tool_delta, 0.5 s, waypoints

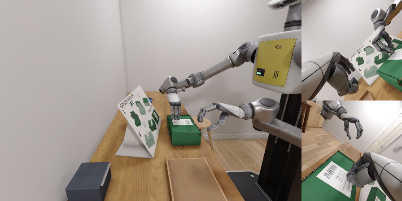R 141 364 783, 0 99 -17, 2 -17 -98, 0, tips 18 49 133, 26 57 136, 6 54 134, -11 56 132. L 228 297 568, -71 71 -1, 69 69 -24, 40, tips 14 -23 134, 25 -79 135, 6 -78 136, -11 -79 131. Base. Camera 468, -1 31 95, 100 4 0

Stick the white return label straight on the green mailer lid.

R563500507500500501500t500510496i497489496m500497499r500500500 L501500499500500500501t500500500i500500500m500500500r500500500 B500500500
